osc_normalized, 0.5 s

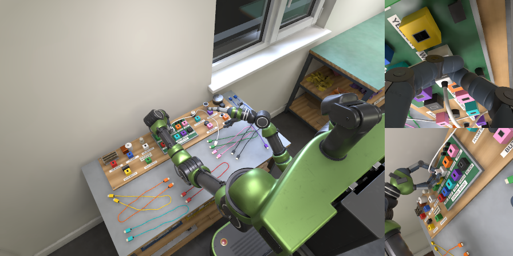R 561 -70 1025, 69 37 -62, -44 -46 -77, 126, tips 0 -75 145, 12 74 146, -12 74 146. L 765 127 864, -6 -33 -94, 88 -46 11, 0, tips 0 6 143, 12 6 140, -12 -17 147. Base. Camera -44 486 1995, 51 -33 -79, -56 -83 -2

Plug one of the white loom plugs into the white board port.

[0.000, 0.000, 0.000, 0.000, 0.000, 0.000, -1.00, 0.000, 0.000, 0.000, 0.000, 0.000, 0.000, 0.000, 0.000, 0.000, 0.001, 0.000, 0.006, 0.000, 0.000, 0.000, 0.95, 0.000, 0.180, 0.095, 0.000, -0.108, 0.056, 0.000, -0.252, 0.133, 0.000, 0.000, 0.000]
